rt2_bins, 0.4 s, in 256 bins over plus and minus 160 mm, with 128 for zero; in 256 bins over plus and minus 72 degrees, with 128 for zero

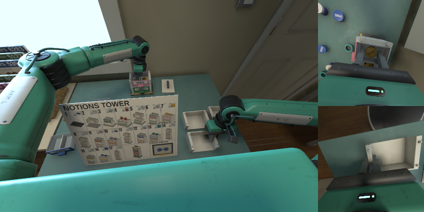R 299 -292 38, -20 0 -98, 0 100 0, 12. L 698 68 96, -2 22 -98, 100 1 -1, 38. Base. Head -6 54. Camera 128 -9 589, 58 -6 -81, -11 -99 0

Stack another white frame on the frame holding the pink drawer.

0 128 128 135 128 128 128 238 128 128 136 128 128 128 167 128 128 128 128 128
